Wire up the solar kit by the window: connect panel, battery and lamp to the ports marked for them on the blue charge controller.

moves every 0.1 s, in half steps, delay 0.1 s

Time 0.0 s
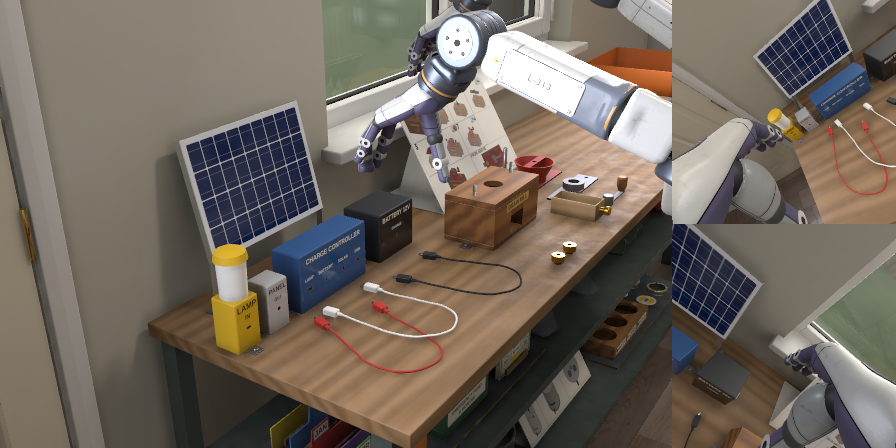C525 R547600643500600500419500558096t515488623i521606624m504606625r487607622l472604602e639561672 L523606518500600500581500442096t515512623i521394624m504394625r487393622l472396602e603585455

hold
B500495496
B499482487
B499465475
B500454467
B501451465
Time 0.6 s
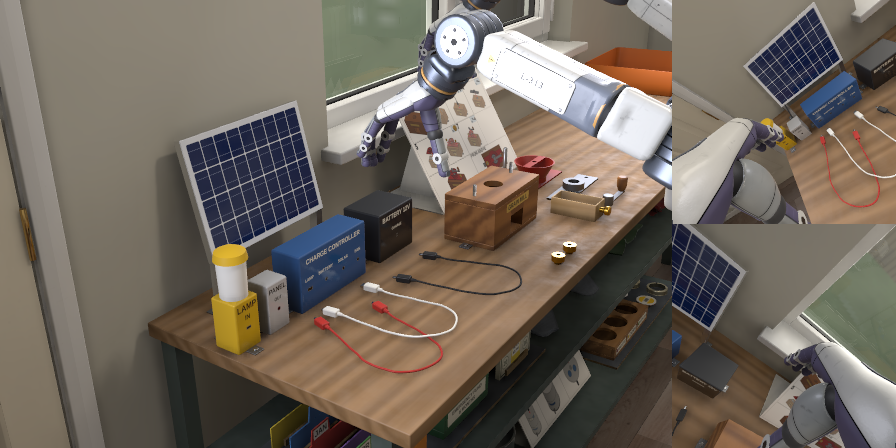C525 R559600660500600501422500563096t515488623i521606624m504606625r487607622l472604602e652561684 L527607537500600501578500437096t515512623i521394624m504394625r487393622l472396602e603585470

B501458470
B501472480
hold
hold
hold
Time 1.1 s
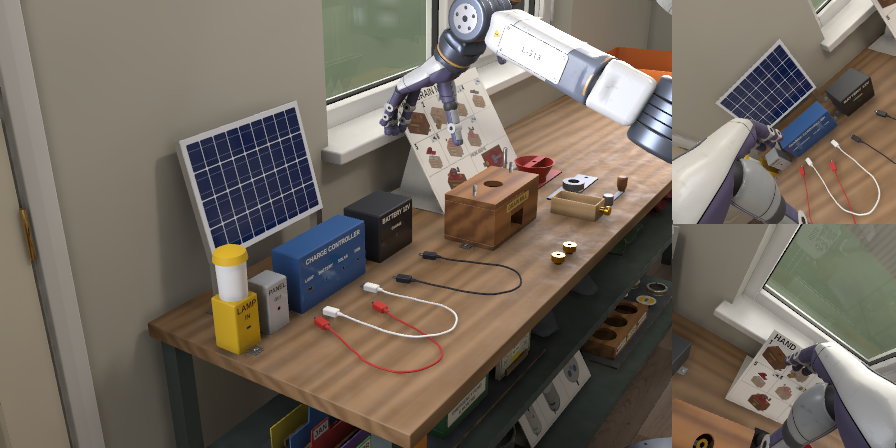C525 R573600679499600499426500568096t515488623i521606624m504606625r487607622l472604602e667561696 L534606559500600499574500432096t515512623i521394624m504394625r487393622l472396602e604585486

hold
hold
hold
hold
hold
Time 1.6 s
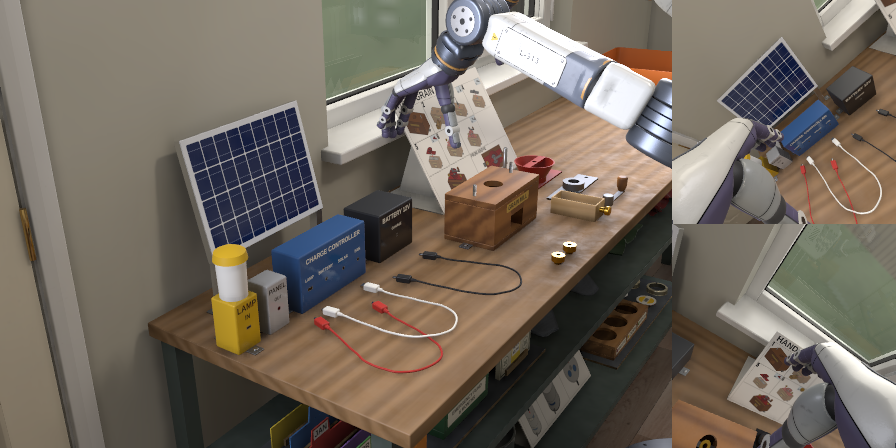C525 R572600678500600500426500568096t515488623i521606624m504606625r487607622l472604602e666561696 L533606558500600500574500432096t515512623i521394624m504394625r487393622l472396602e604585485

hold
hold
hold
R502494502 L502494502
R500484500e500484500 L500484500e500484500
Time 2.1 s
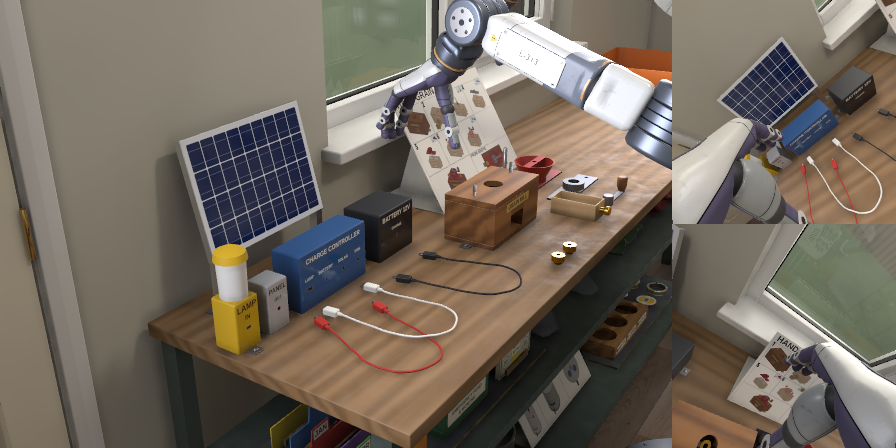C525 R572600678500600500426500568096t515488623i521606624m504606625r487607622l472604602e667561696 L533606557500600500574500432096t515512623i521394624m504394625r487393622l472396602e604585485

R498468498e500468500 L498470498e500466500
R500454498e500456500 L500454498e500456500
R502446500e500452498 L502444500e496456502
R502446502e500452498 L500444502e496456502
R500454500e500456498 L500454500e498456500
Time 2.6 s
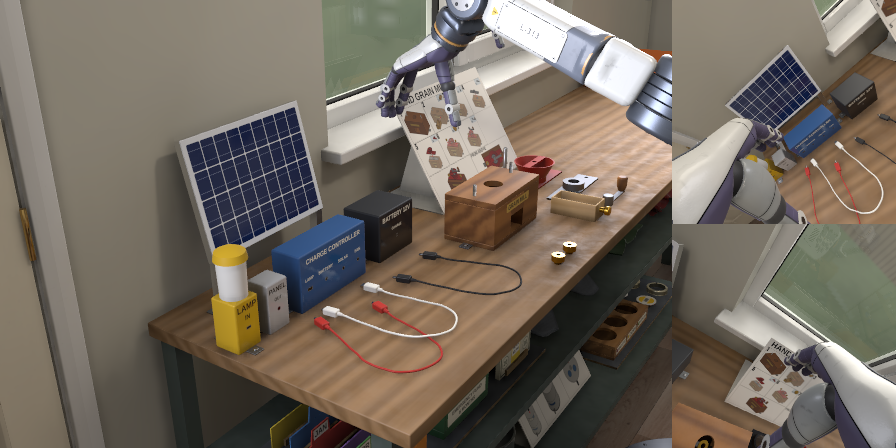C525 R572589678500600500426500568096t515488623i521606624m504606625r487607622l472604602e667553695 L533595557500600500574500432096t515512623i521394624m504394625r487393622l472396602e604577485

R498460500e500458500 L498460500e500458500
R498460500e500456500 L500460500e500458500
R500458500e500456500 L500458500e500456500
R502456500e500458500 L500458500e502456500
R502460500e500460500 L500460500e502458500
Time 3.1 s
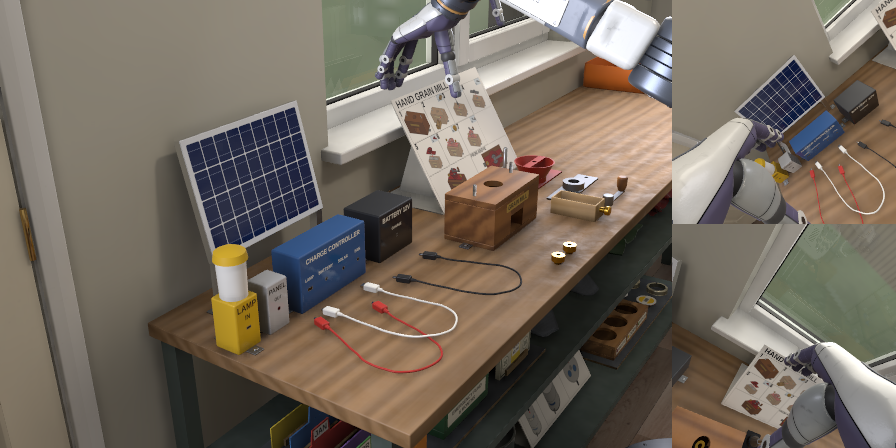C525 R572578678500600500426500568096t515488623i521606624m504606625r487607622l472604602e666541695 L533584557500600500574500432096t515512623i521394624m504394625r487393622l472396602e603566485

R500462500e500460500 L500462500e500460500
R498466500e500462502 L500466500e502460498
R498476500e498468504 L500476500e504464498
hold
hold
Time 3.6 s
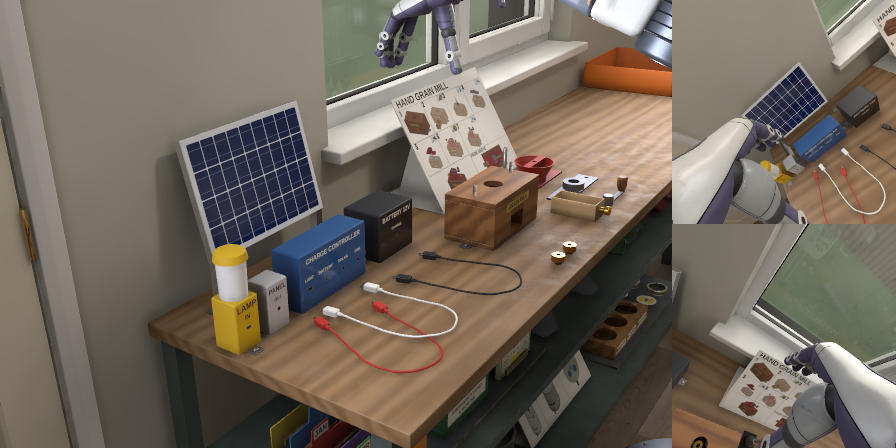C525 R572570678500600500426500568096t515488623i521606624m504606625r487607622l472604602e666531696 L533576557500600500574500432096t515512623i521394624m504394625r487393622l472396602e604554485

R500502500 L500502500
hold
hold
hold
Li499500500m500510500r500504501
Li497500500m500534493r500524499l501512505
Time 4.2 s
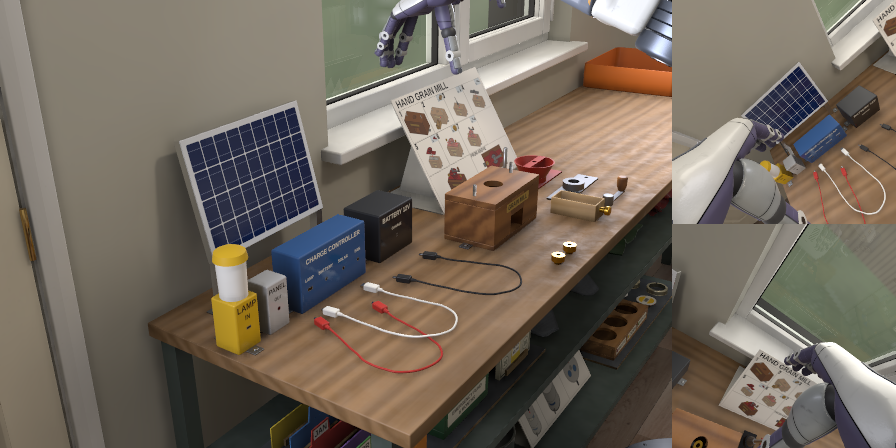C525 R572570678500600500426500568096t515488623i521606624m504606625r487607622l472604602e666531696 L533576557500600500574500432096t515512623i521394624m504394625r487393622l472396602e604555485

Li495500500m501554471r501557481l504543504
Li495500500m502547457r502558455l507562480
Lm502524463r503535451l505547456
Lr501509470l502519458
Lm500502493l500501480
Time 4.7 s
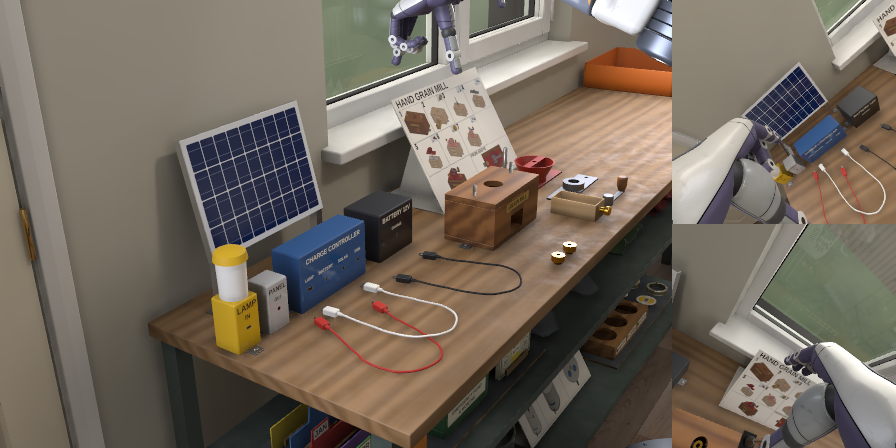C525 R572570678500600500426500568096t515488623i521606624m504606625r487607622l472604602e666531696 L533576557500600500574500432072t515512623i515395624m506456581r490460575l478462573e604555485

Lm500500495r500500495l501499493
Lr500500498l500499497
Lm500500498r500500498l501500498
Lr500500498l500500499
hold
hold
hold
Lr500499500
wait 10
L494514501504492500500t500491502i500515502
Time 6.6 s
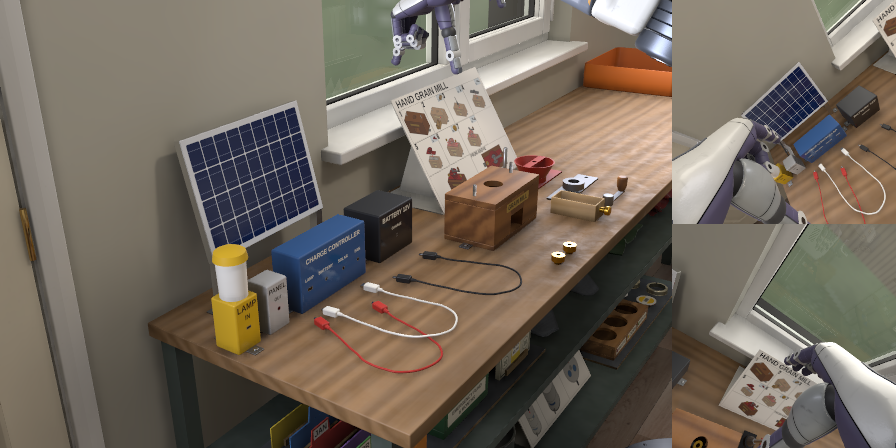C525 R572570678500600500426500568096t515488623i521606624m504606625r487607622l472604602e666531696 L533576557500600500574500432072t515512623i515395624m506457574r490460566l478461560e604555485

L486530501506484501500t500488502i500517502
L478546500510478503500t500487501i500514501
L474556500514472503500t500490500i500511500
L472564501516468502500t500491500i500510500
L472568503516466502500t500491500i500510500
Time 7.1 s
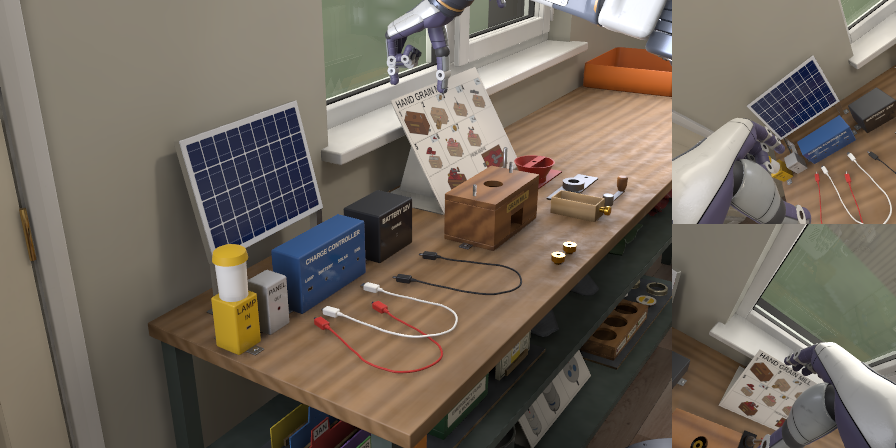C525 R572570678500600500426500568096t515488623i521606624m504606625r487607622l472604602e666531696 L528587558498600508585506447044t515496625i515416626m506457574r490460566l478461560e608553483

L472570503516466502500t500491500i500511500
L472572503516464502500t500492500i500511500
L474572502516464502500t500491500i500507500
L476574504516464502500t500491499
L476572504516464502500t500498499i500502499
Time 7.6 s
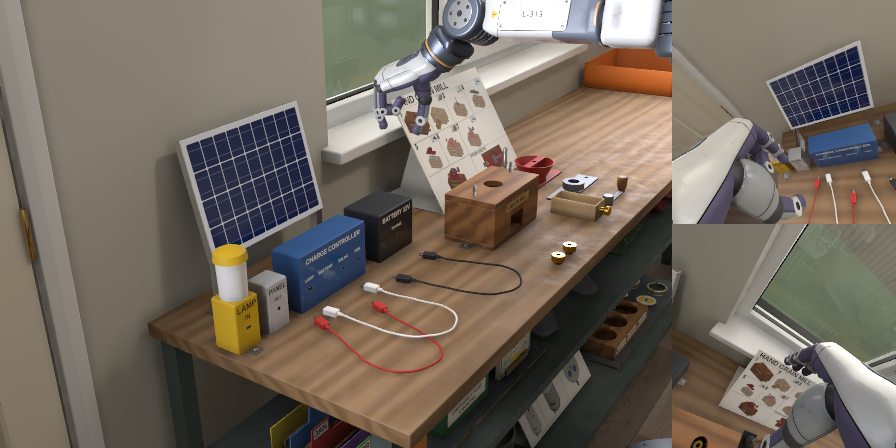C525 R572570678500600500426500568096t515488623i521606624m504606625r487607622l472604602e666531696 L521605559492597521596513477023t515482625i515431626m506457574r490460566l478461560e606552484

L478574504516466502500t500497499i501507498m500500499r500500499l501500499
L478574504516464502500t500496500i500501500m500500501r500500499l501500500
L478574502516464502500m500500501r500501500
L480574504516464504500t499500500r500500501
L480576504516464504500t500494499i500507498m500500499r500500499l500500499
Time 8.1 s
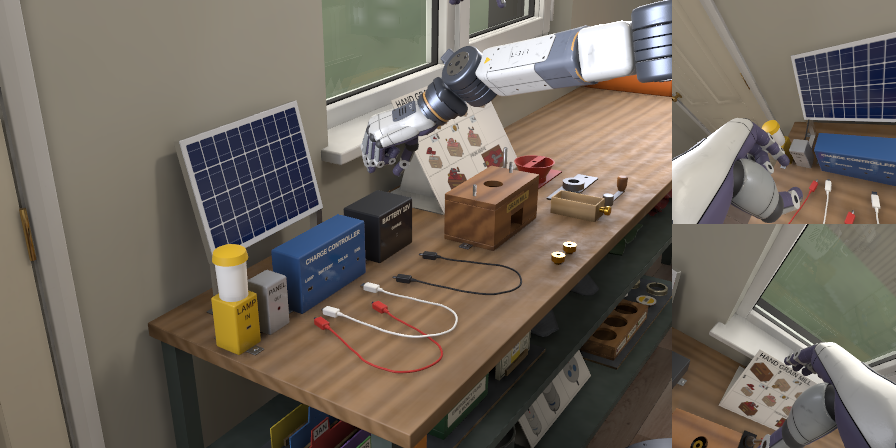C525 R572570678500600500426500568096t515488623i521606624m504606625r487607622l472604602e666531696 L515622560483594530599516506016t515476624i515433625m506457574r490460566l479461560e600559486

L482576506516464502500t500498500i500499500m500499500r500499500l500499500
L484576506516464502500l500500501
L486578505516464502500l500500501
L486578505516464502500
L486580505516464502500r500501500
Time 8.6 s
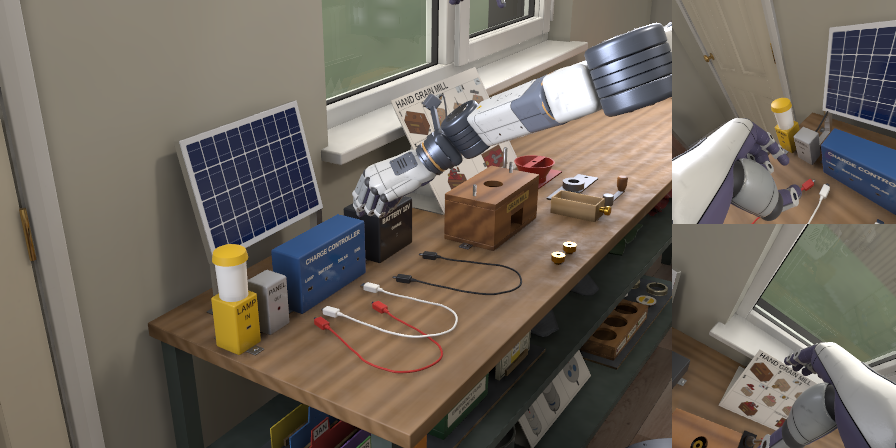C525 R572570678500600500426500568096t515488623i521606624m504606625r487607622l472604602e666531696 L511642562470588536591515539015t515474624i516432625m506456574r490459566l479461560e589568491

L488580505516464502500
L491582507516464502500m500501500
L493580507514464503500
L493580507514464503500
L493578507516466502500
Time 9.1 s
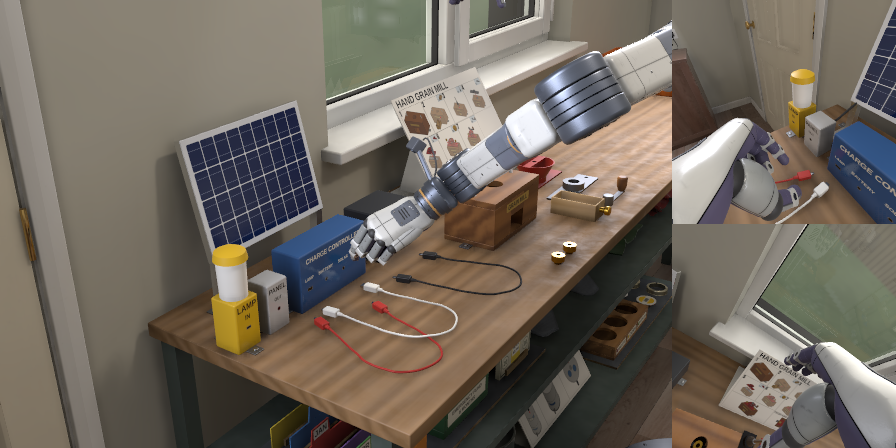C525 R572570678500600500426500568096t515488623i521606624m504606625r487607622l472604602e666531696 L507663563456582537574509567015t515474624i516432626m506457575r490460566l479461560e578580502

L495568509514472503500e480554538
L495554509510478501500e496560522
L498544504508482499500e511566509
L498534500506484499500e513554505
L500522498504490502500e510534503
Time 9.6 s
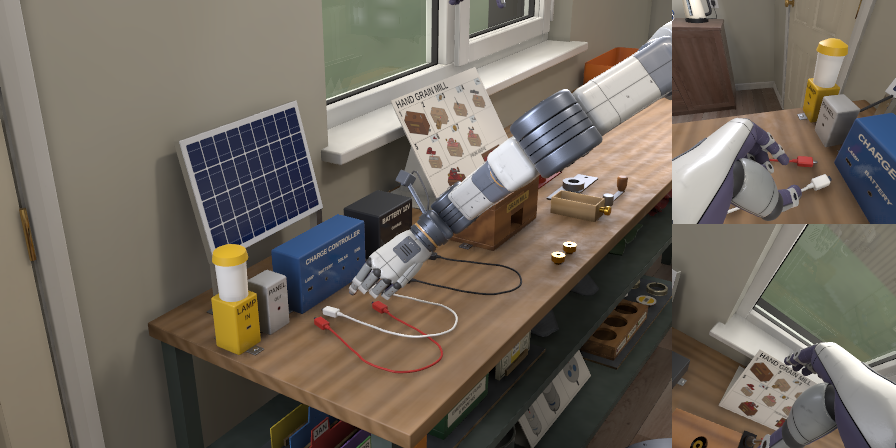C525 R572570678500600500426500568096t515488623i521606624m504606625r487607622l472604602e666531696 L505680565447577534555501584015t515474624i516432626m506457575r490460566l479461560e575598510

hold
L500502500
hold
hold
L487510507
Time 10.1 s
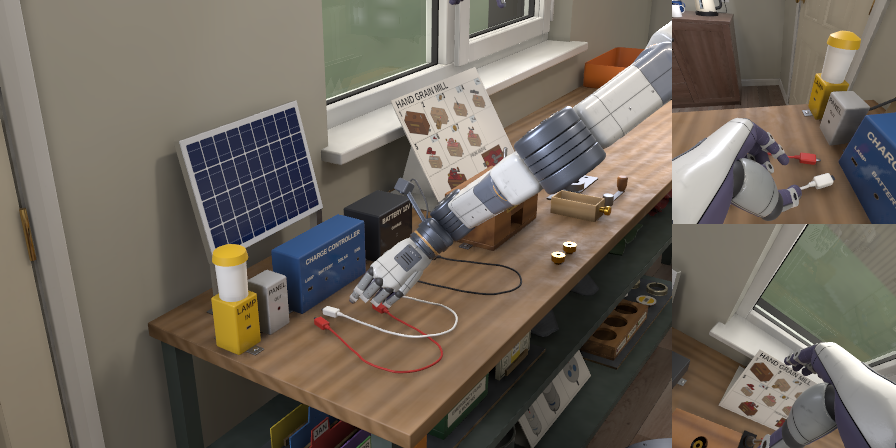C525 R572570678500600500426500568096t515488623i521606624m504606625r487607622l472604602e666531696 L505682565445576534552500585015t515474624i516432626m506457575r490460566l479461560e575599511

L473520517
L466526523
L464526524
L464526524
L468526521
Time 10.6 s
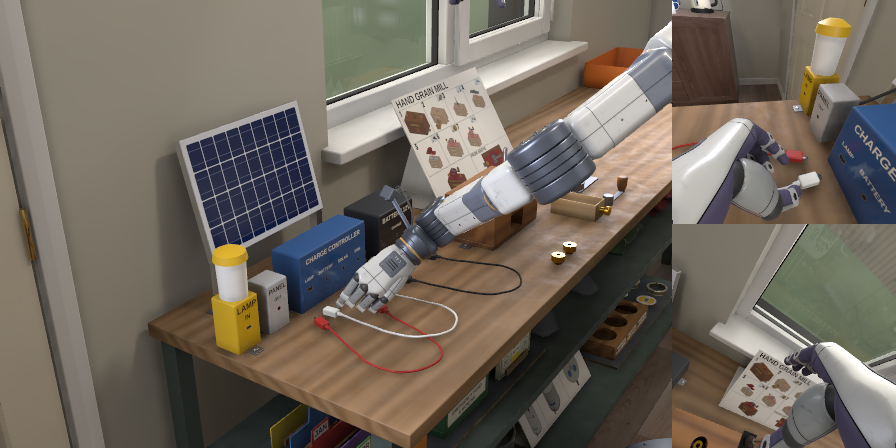C525 R572570678500600500426500568096t515488623i521606624m504606625r487607622l472604602e666531696 L497688570445576534552500585015t515474624i516432626m506457575r490460566l479461560e574607518

L477526516e502534526
L485526509e508532517
L492524505e507528513
L496520502e507520509
Le504512504
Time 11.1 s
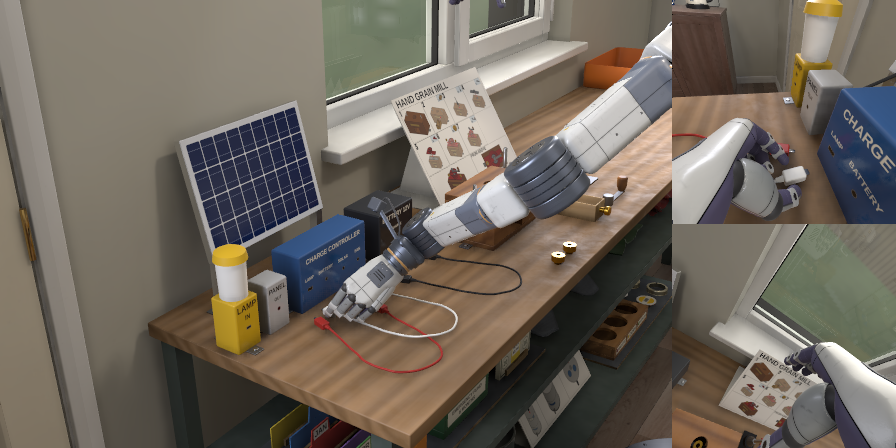C525 R572570678500600500426500568096t515488623i521606624m504606625r487607622l472604602e666531696 L493694573445576534552500585015t515474624i516432626m506457575r490460566l479461560e574614523

hold
L500502500
Lt499501500
hold
L500500500
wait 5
Lt499496500i499505500
Li500505500e506506497
Lt499496500i500506500
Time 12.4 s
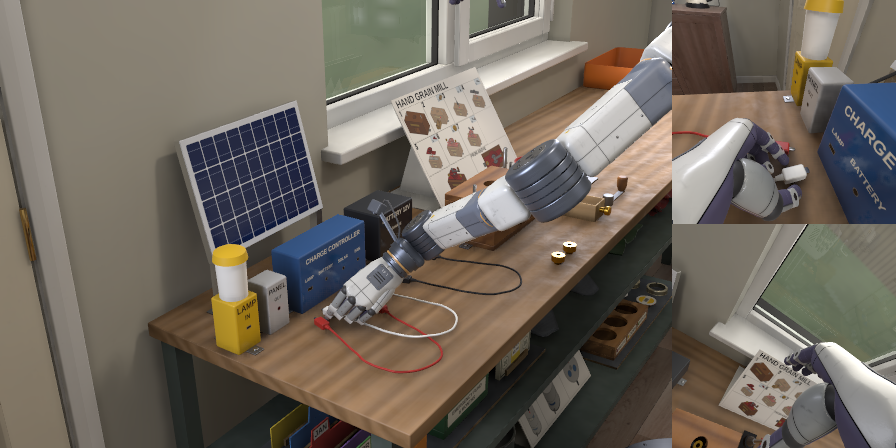C525 R572570678500600500426500568096t515488623i521606624m504606625r487607622l472604602e666531696 L493695572445576534552500585014t515474624i515432626m506457575r490460566l479461560e575615523

Lt500496500i501506500
L498502498t500496500i501506500
Lt500496500i501506500
Lt500498499i500504499l500500499
L500500500t500491497i501510496m500500498r500499498l500500498
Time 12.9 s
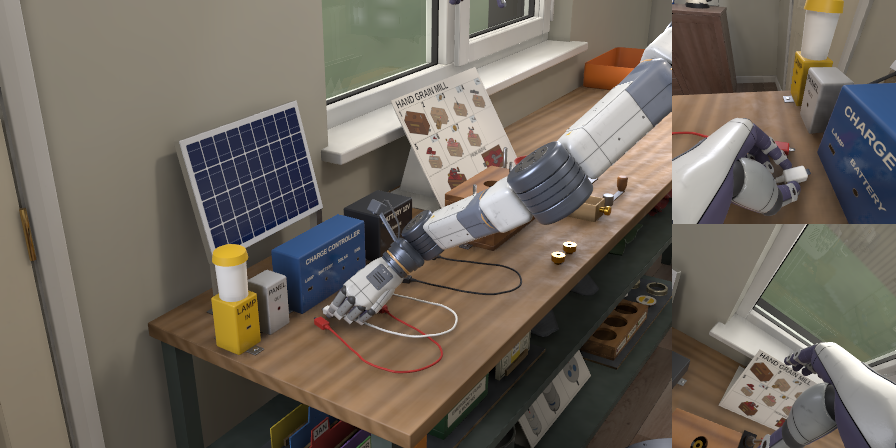C525 R572570678500600500426500568096t515488623i521606624m504606625r487607622l472604602e666531696 L493695572445576534552500585006t516469625i516440626m506457574r490460566l479461560e576616523

L500488498t501485495i502515494m500500497r500500497l501500497
L499474494t500490497i501508497m500500497r500500497e502490484
L494468476t501493498i501506498m500500497r500500497l501499497
L490470457500502500500m500500497r500500497
L482474435500504500500m500500497r500500497l500500498
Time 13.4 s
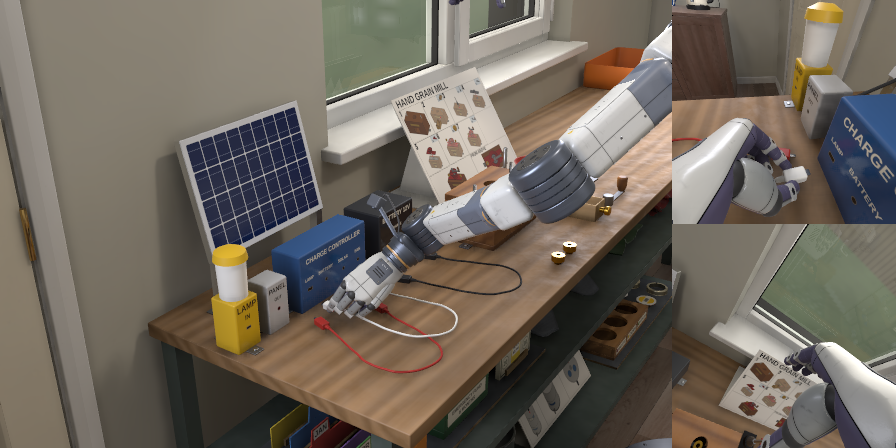C525 R572570678500600500426500568096t515488623i521606624m504606625r487607622l472604602e666531696 L493691571445576534552500585005t515469624i516441625m506457571r490460563l479461556e576614520

L477482426m500500497r500500497l500500498
L471488424500504500500
L467490427500504500500m500500497r500499498l500499498
L462490435500504500500
L456492442
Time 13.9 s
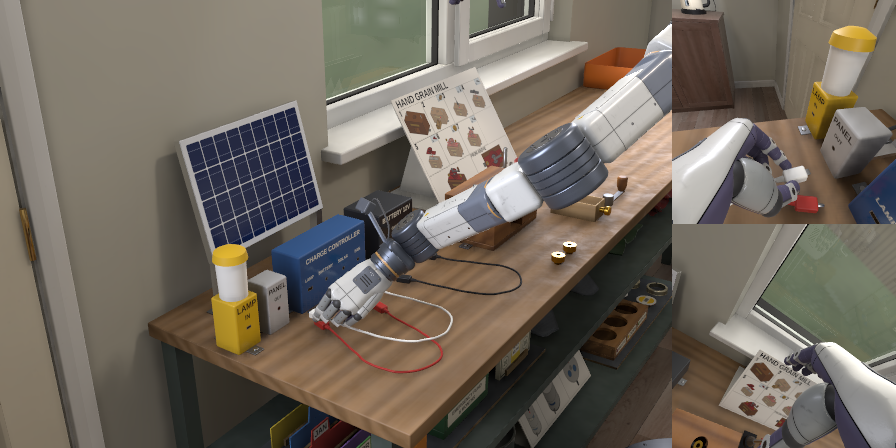C525 R572570678500600500426500568096t515488623i521606624m504606625r487607622l472604602e666531696 L486686553446576536555500583005t515469624i516441625m506456567r490460559l479460553e577605511

L453494452500502500500m500499498r500499499l500499499
L450496461500502500500
L449498467500502500500e488506521
L447500471500502500500r499499499
L450500483500502500500t500491498i501508497m500500499
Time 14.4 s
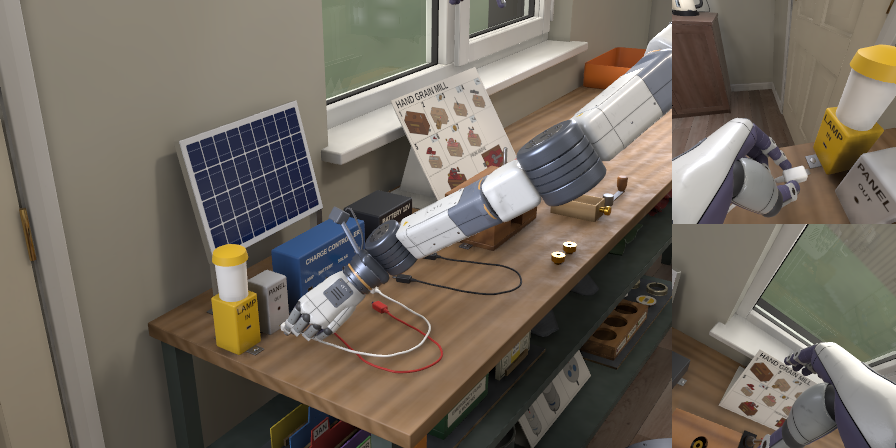C525 R572570678500600500426500568096t515488623i521606624m504606625r487607622l472604602e666531696 L474685541447576537557500582006t515469624i516441625m507455564r490458557l478458552e576604512

L455502496t501489497i502510496
L464500505t501488497i502512496r500499499l500500499
L475502510t500493498i501506498
L487502507
Ll501500500
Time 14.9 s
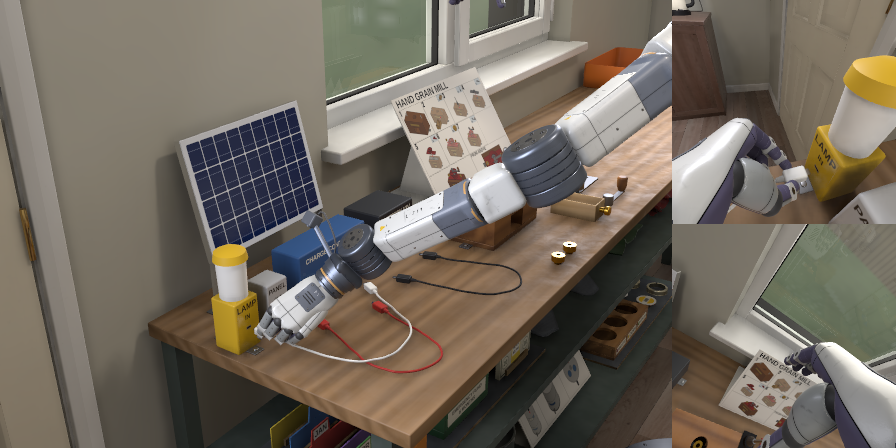C525 R572570678500600500426500568096t515488623i521606624m504606625r487607622l472604602e666531696 L464685539448576538558500581005t515469624i516441625m507455563r490457556l478458551e573609521

Li501507498
hold
Lt501492498i501509497r500500501l500500501
L498498500t501488497i502513496
L494498503t501487496r500500499
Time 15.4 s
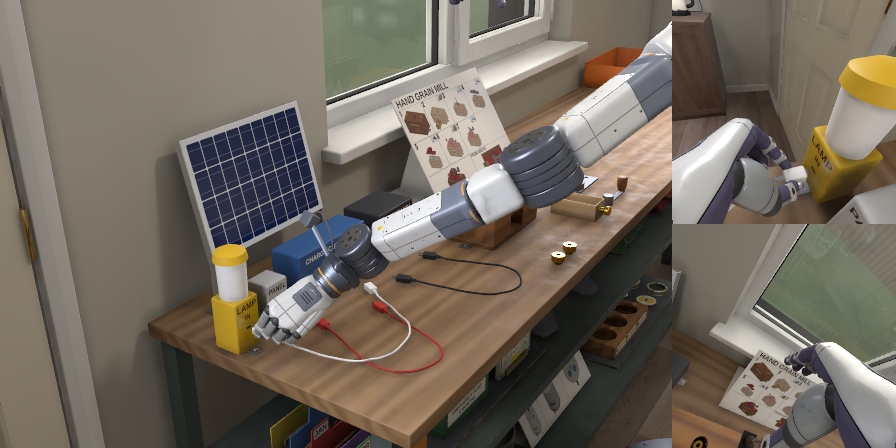C525 R572570678500600500426500568096t515488623i521606624m504606625r487607622l472604602e666531696 L463685540448576537558500582005t515469624i516441625m507455563r490457557l478458551e572609522

L492498505r500500499l500500499
L492500505i502513495
L496500504
L499500506500498500500
L497500506
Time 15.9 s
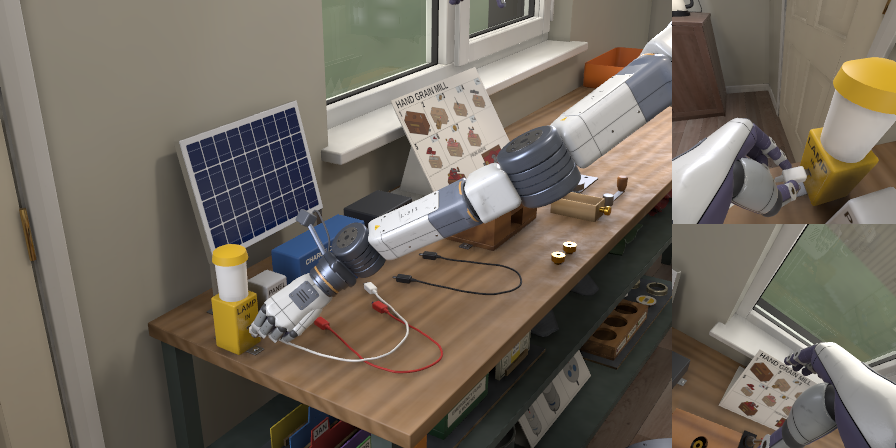C525 R572570678500600500426500568096t515488623i521606624m504606625r487607622l472604602e666531696 L462685541447577537557500582005t515468624i516442625m507455563r490457556l478458551e572610524

L497500506500498500500
L497500506500498500500t503484495i503516494
L497500508t504481494i504519493
L495502509t504478492i504522491
Lt504476491i503525489
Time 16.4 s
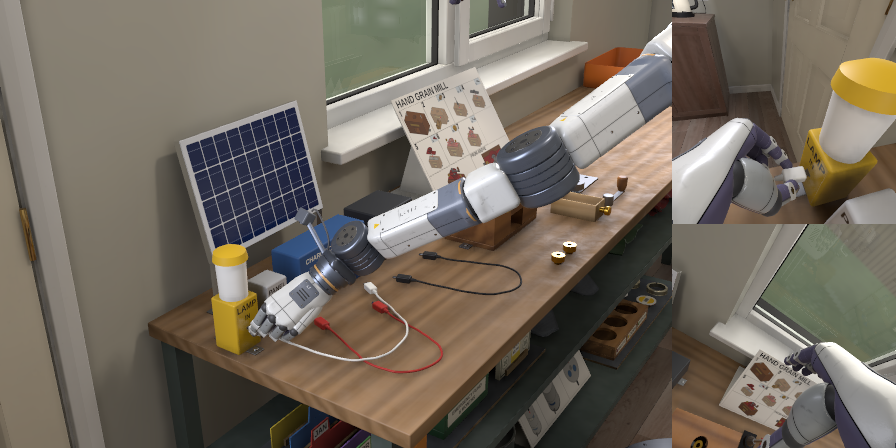C525 R572570678500600500426500568096t515488623i521606624m504606625r487607622l472604602e666531696 L461685541447577536556500583004t514467624i518441626m507455563r490457556l478458551e571610525

L495502511t505474489i503529486
Lt506473488i504530485
hold
hold
L495502513
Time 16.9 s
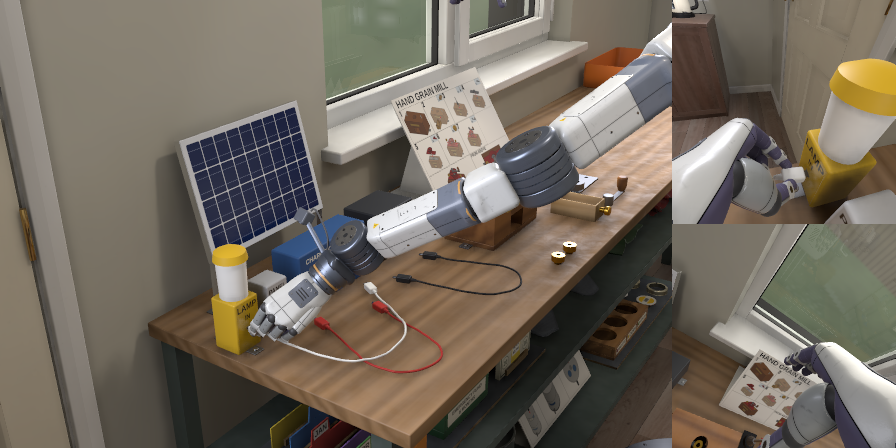C525 R572570678500600500426500568096t515488623i521606624m504606625r487607622l472604602e666531696 L461685541447577536556500583003t513466623i516441625m507455563r490457556l478458551e571610525

L493502515
L492502519
L492504521t508473489i505529486
L490506523
L490506525
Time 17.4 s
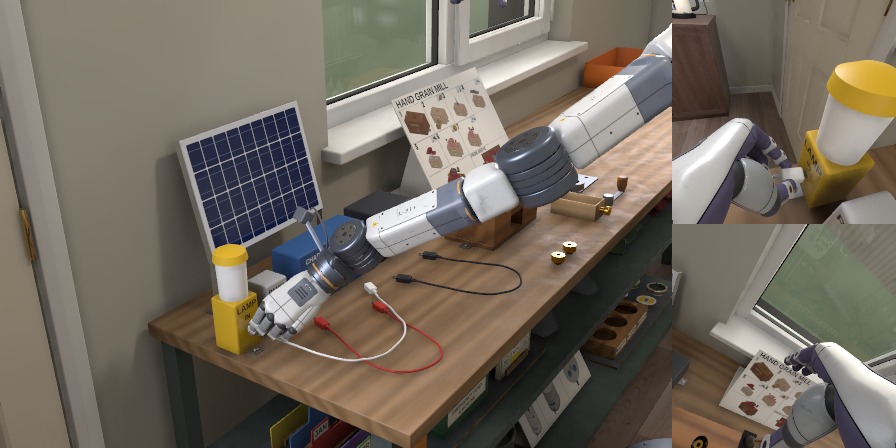C525 R573570677500600500426500568096t515488623i521606624m504606625r487607622l472604602e666531696 L461684541447577535555501583003t512466623i516441625m507455563r490457556l478458551e571611526

hold
hold
L490506523t506474489i506530485
hold
Lt508471487i507533483
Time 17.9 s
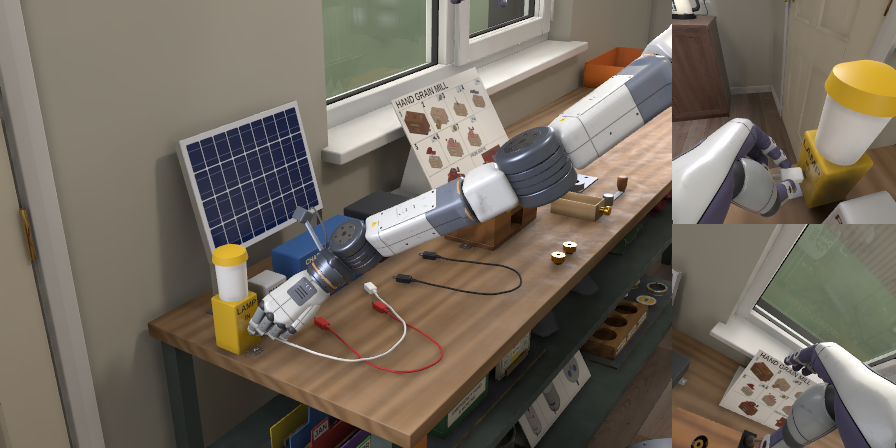C525 R573570677500600500426500568096t515488623i521606624m504606625r487607622l472604602e666531696 L460684542446577535555501583002t511465623i516441625m507455563r490457556l478458551e571611527

L491506527t509469486i507535481
L491506529t510468485i508536480
L491506531t509469485
L489508533
L489508535
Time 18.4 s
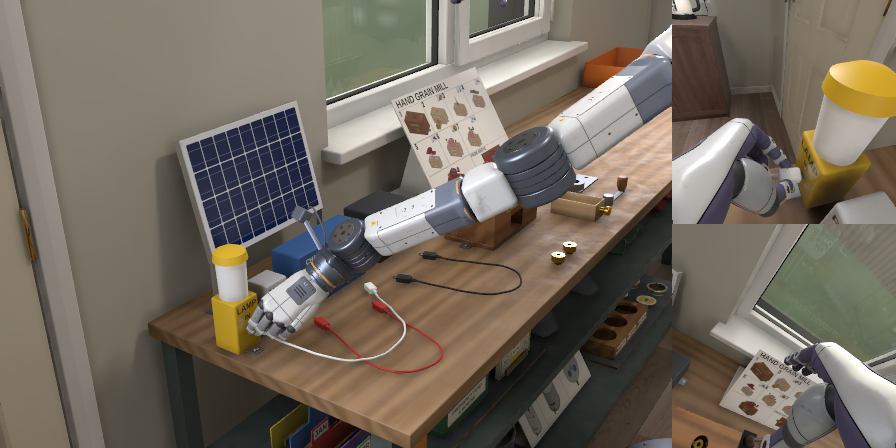C525 R573570677500600500426500568096t515488623i521606624m504606625r487607622l472604602e666531696 L460684542446577534555501584001t508464622i515440626m507455563r490457556l478458551e570611528

L489508537
hold
hold
hold
L493510533508504497500
L493510533511504493500
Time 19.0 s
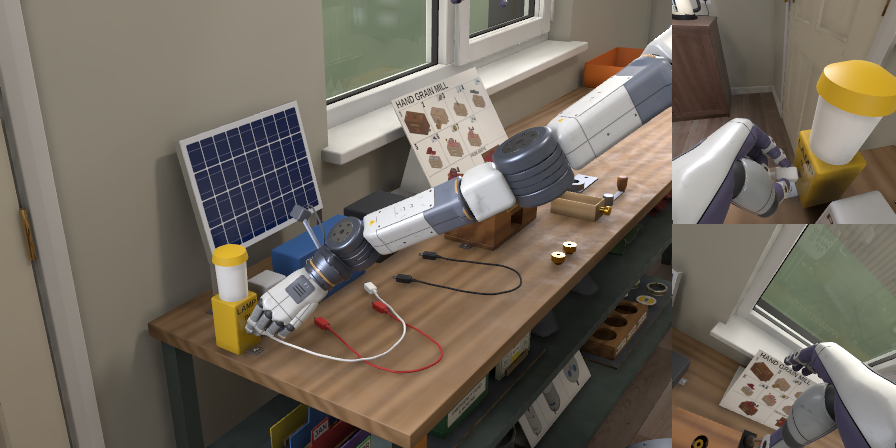C525 R573570677500600500426500568096t515488623i521606624m504606625r487607622l472604602e666531696 L460684543446577534555501584000t506462621i515439626m507455563r490457556l478458551e570612529

L491510533513506493500
L493510533513506493500
L493508535
hold
hold
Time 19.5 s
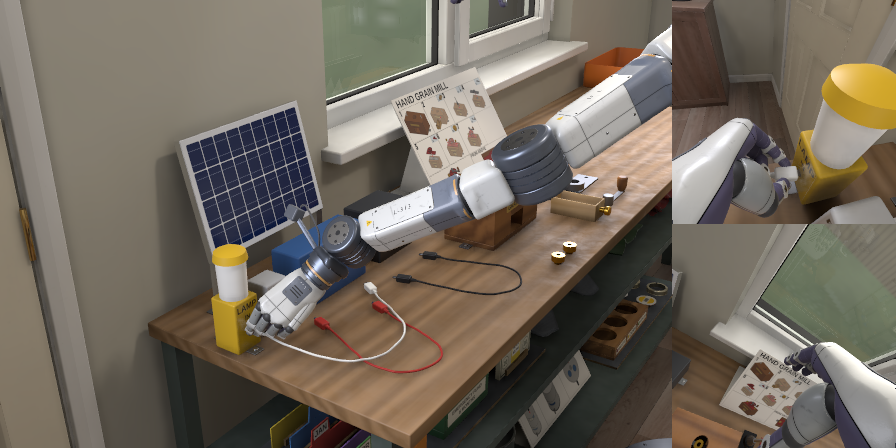C525 R573570677500600500426500568096t515488623i521606624m504606625r487607622l472604602e666531696 L460684543450577539554493584000t506461620i515438626m507455563r490457556l478458551e570611529

hold
L495510533504498500500
L495508533504492500500
L495508531504490500500
L495506529504490500500
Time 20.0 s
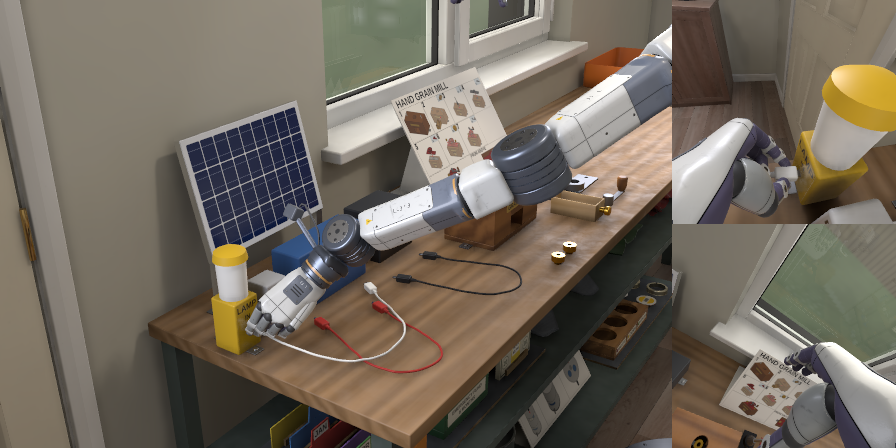C525 R573570677500600500426500568096t515488623i521606624m504606625r487607622l472604602e666531696 L460684543449577537551492586000t506461620i515438626m507455563r490457556l478458551e569611530

L497506528504494502500
hold
L495508527
hold
hold
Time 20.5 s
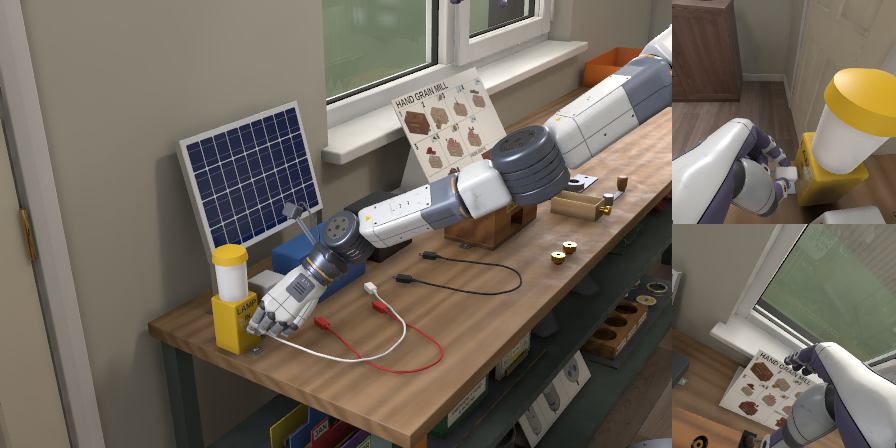C525 R573570677500600500426500568096t515488623i521606624m504606625r487607622l472604602e666531696 L460684543446577534545492589000t505461620i515438626m507455563r490457556l478458551e569611531

Lt513470485i509542476
Lt514468483i510544473
L493508529t514467483
L493508531t514468483i510545472
L493508531
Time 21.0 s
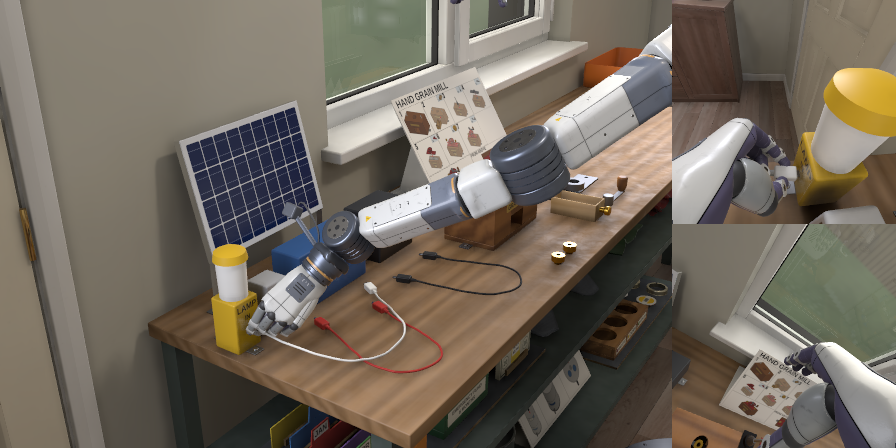C525 R573570677500600500426500568096t515488623i521606624m504606625r487607622l472604602e666531696 L460684544446577534545492589000t505459620i515436626m507455563r490457556l478458551e569612531

L491508531t514473485i510549471
L491508533
L491508535t515474485i510549472
hold
L493510537t515476487
